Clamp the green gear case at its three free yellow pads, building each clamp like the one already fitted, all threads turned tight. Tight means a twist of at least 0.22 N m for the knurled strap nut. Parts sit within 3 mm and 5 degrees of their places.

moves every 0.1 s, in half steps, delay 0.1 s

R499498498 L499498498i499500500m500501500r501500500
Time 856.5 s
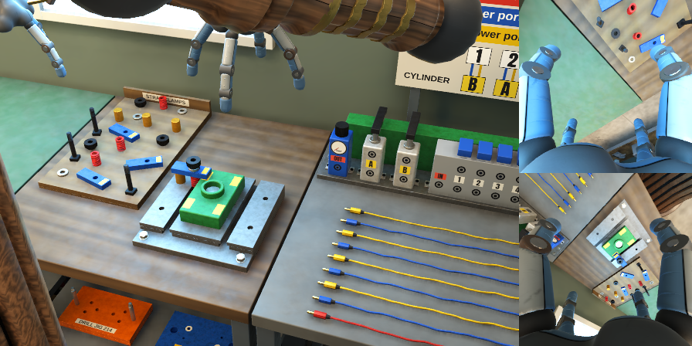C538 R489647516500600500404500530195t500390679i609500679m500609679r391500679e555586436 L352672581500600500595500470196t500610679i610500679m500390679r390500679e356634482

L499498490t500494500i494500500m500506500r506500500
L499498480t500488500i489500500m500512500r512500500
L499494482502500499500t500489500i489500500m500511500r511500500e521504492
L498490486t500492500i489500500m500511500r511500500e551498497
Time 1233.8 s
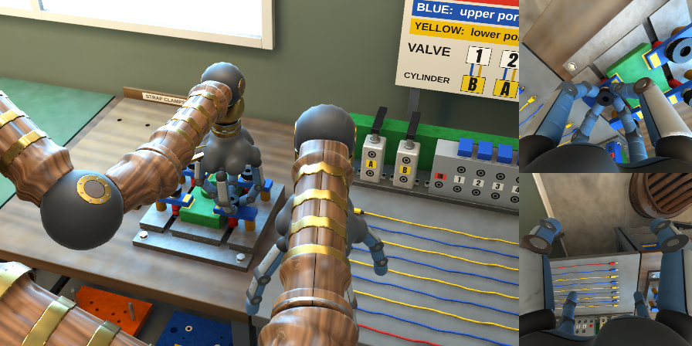C538 R517685413500600500466500594195t500390679i609500679m500609679r391500679e493624312 L479715502500600500403500523026t500523677i522492677m492478677r478508677e434638408

Li475512485m511525485r524488485
L496498501499504498500i475513485m512525485
Li475514485r524487485
hold
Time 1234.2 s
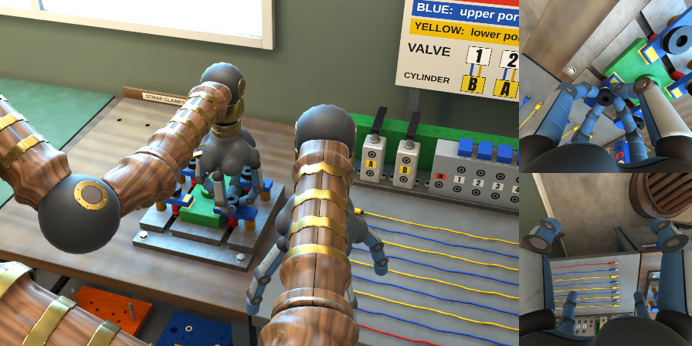C538 R517685413500600500466500594195t500390679i609500679m500609679r391500679e493624313 L479715502500600500405500532026t500523677i522491677m492478677r478508677e432640408

L498498501500528500500t500477486i468515478m513533478r531486479e498510507
L498498501500570500500t500476485i466516477m513534477r533486477
L498498501500570500500i466516476m514534476r533485477
L496498501499534498500i466517476r533484477
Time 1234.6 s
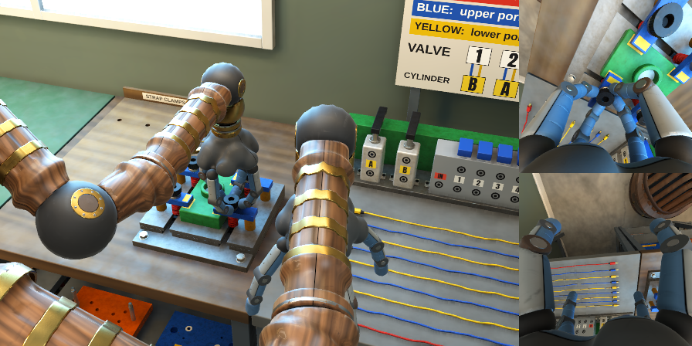C538 R517685413500600500466500594195t500390679i609500679m500609679r391500679e493624312 L479715502500600500419500559025t500523677i522491677m492478677r479508677e430644409

hold
Li466519475m515534476r533483476
L498498501500504500500
L498498501500522500500t500476484i466520475m516534476r533482477e500506506
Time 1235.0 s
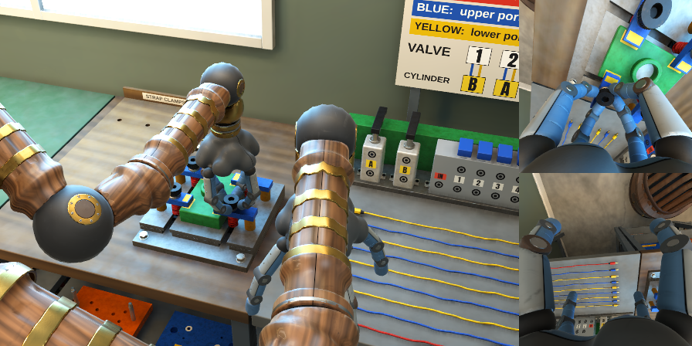C538 R517685413500600500466500594195t500390679i609500679m500609679r391500679e493624312 L479715502500600500423500564025t500523677i522492677m492478677r479508677e429647410

L498498501500548500500
L496498501500546500500
L496498501499524498500i465521475m517534476r532480477
hold
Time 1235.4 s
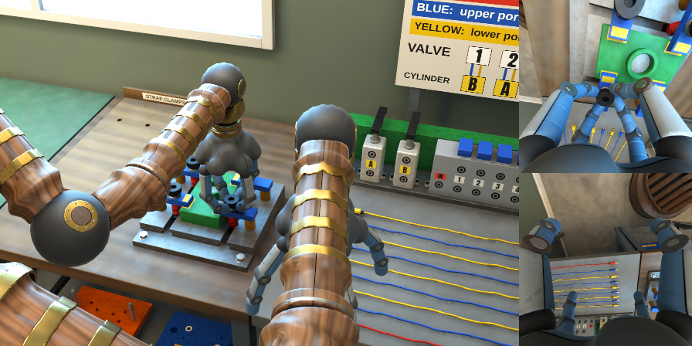C538 R517685413500600500466500594195t500390679i609500679m500609679r391500679e493624312 L479715502500600500441500581025t500523677i522492677m492478677r479508677e426650412

Li465523475r532479477
hold
L498498501500524500500i465524474m518534476r532479477
L496498501500556500500e484526517
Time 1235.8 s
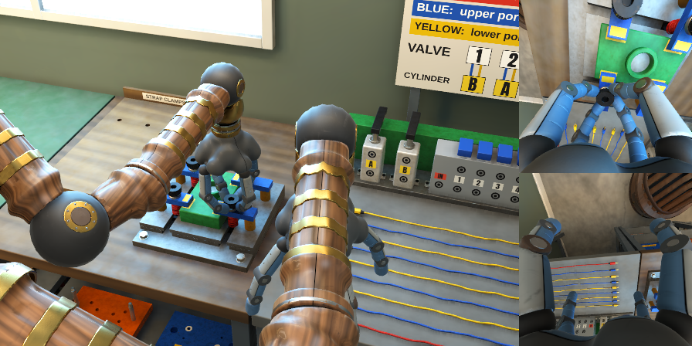C538 R517685413500600500466500594195t500390679i609500679m500609679r391500679e493624312 L479715502500600500443500582025t500523677i522493677m493478677r479507677e426650412

L496498501500554500500t499475485i465524474m519534476r532478478
L498498499499530498500
Lt499478486i462507472m524536474r530478478
Li478480486m507536476r530500478
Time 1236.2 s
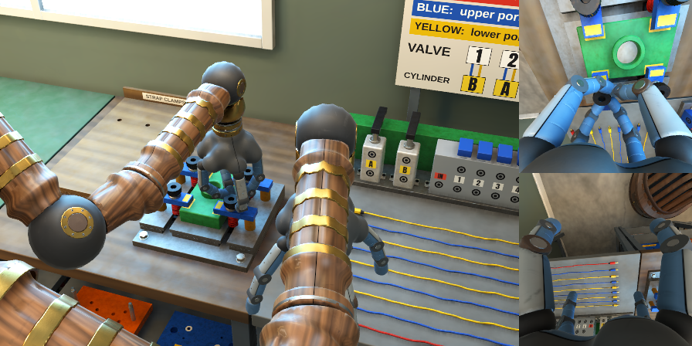C538 R518685414500600500466500594195t500390679i609500679m500609679r391500679e493624312 L480715503501600500468500595022t500519675i511520670m494477677r484499675e423655414

Lt500482488i478483486m504534477r526504481
Lt500491495i489494494m502517491r512504493
Lt500499500i499500500m501499501r499502501
Lt500500499i500500499m502498501r499502501
